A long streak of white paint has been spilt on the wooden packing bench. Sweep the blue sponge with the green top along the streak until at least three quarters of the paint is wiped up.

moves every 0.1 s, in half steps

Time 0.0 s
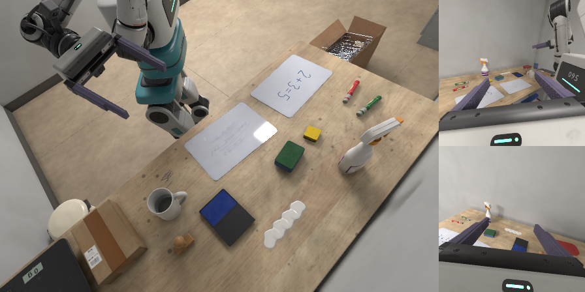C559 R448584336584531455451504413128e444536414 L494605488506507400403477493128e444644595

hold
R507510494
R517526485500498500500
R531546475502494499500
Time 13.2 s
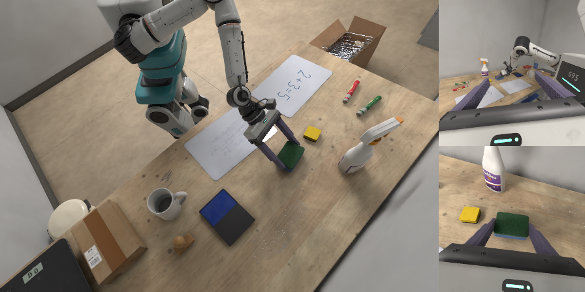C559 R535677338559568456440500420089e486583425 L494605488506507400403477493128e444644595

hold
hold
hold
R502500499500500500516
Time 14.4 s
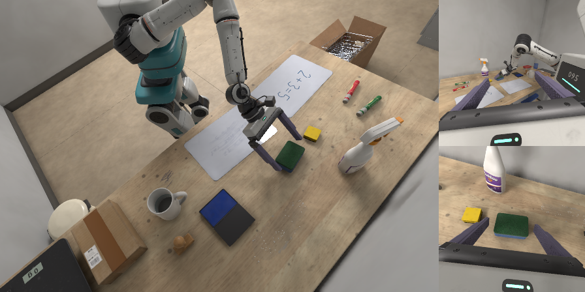C559 R534673339559568456440500420127e485581426 L494605488506507400403477493128e444644595

R475430507e469436508
R465420501e461422502
R455418493e455422495
R454428490
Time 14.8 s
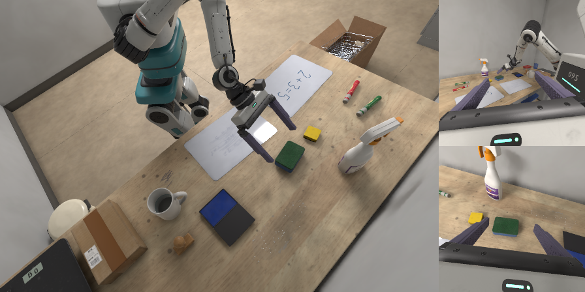C559 R526656339559568456440500420127e477565427 L494605488506507400403477493128e444644595

R463446491
R477466492
hold
hold
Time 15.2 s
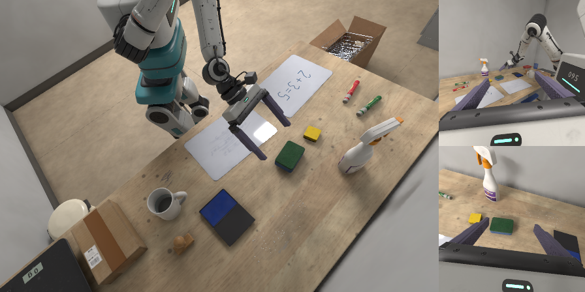C559 R522650337559568456440500420127e472559426 L494605488506507400403477493128e444644595

hold
hold
hold
hold
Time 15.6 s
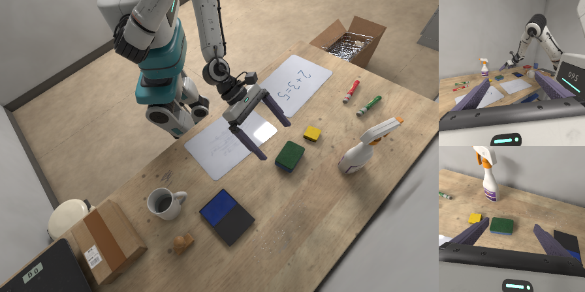C559 R522650337558568456440500420127e472559426 L494604488506507400403477493128e444644595

hold
hold
hold
hold
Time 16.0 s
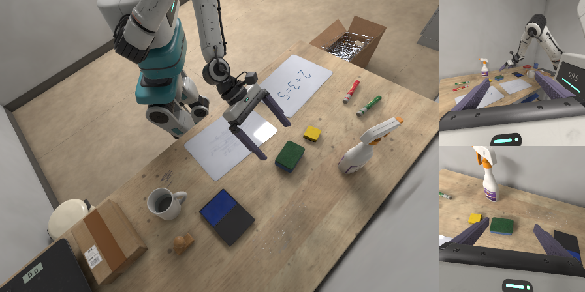C559 R522650337558568456440500420127e472559426 L494605488506507400403477493128e444644595

hold
hold
hold
hold
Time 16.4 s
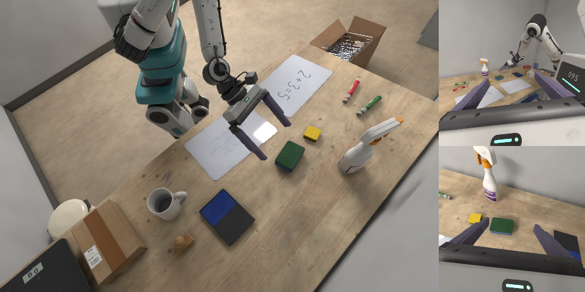C559 R522650337558568456440500420127e472559426 L494605488506507400403477493128e444644595

hold
hold
hold
hold
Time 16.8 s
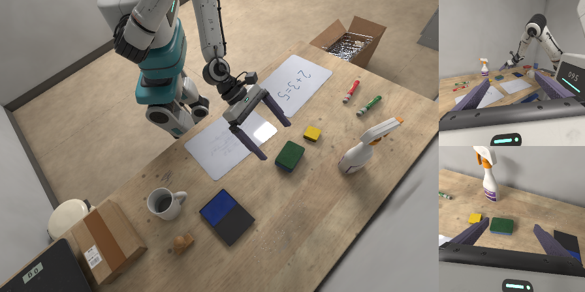C559 R522650337558568456440500420127e472559426 L494605488506507400403477493128e444644595

done
